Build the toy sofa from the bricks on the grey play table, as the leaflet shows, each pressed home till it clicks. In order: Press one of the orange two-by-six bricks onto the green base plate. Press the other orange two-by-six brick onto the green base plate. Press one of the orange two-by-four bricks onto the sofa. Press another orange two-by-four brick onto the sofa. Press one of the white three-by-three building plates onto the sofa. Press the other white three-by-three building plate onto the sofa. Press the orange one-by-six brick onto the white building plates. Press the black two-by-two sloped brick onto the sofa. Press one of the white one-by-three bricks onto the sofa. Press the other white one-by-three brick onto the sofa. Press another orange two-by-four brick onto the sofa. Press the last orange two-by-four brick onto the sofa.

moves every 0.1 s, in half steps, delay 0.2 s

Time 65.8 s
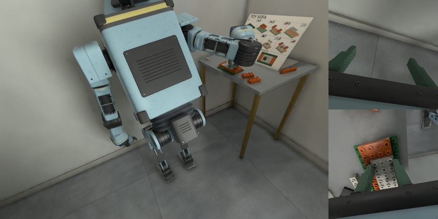C539 R598624491501600501409501458040e582572415 L376757457499584554591479536110e397638409

hold
R500518500
R500506500
R500502500
R500500500499500502515
hold
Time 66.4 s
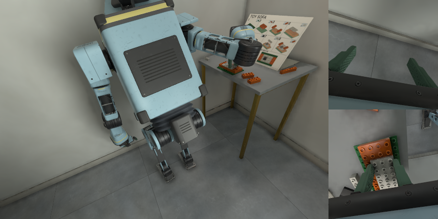C539 R598624491501600501409501458040e581572414 L376756457499584554591479536110e397638409

hold
hold
R500496500
R500476500
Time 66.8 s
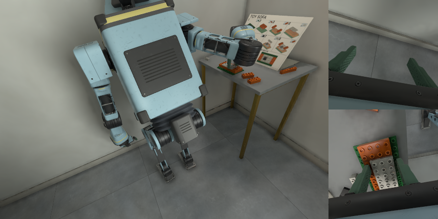C539 R598624491500600501409501458055e582571415 L376756457499584554591479536110e397638409

R503456497500498500500
R518446477500488500500
R536448454501476503540e479474472
R558462433500474504540e471482466
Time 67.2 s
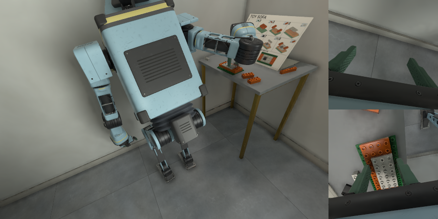C539 R599618490500600501410501457055e581567413 L376756457499584554591479536110e397638409

R577478424503480503540
R589490427505496504537
R596496432505510504500
R600500438506520502500
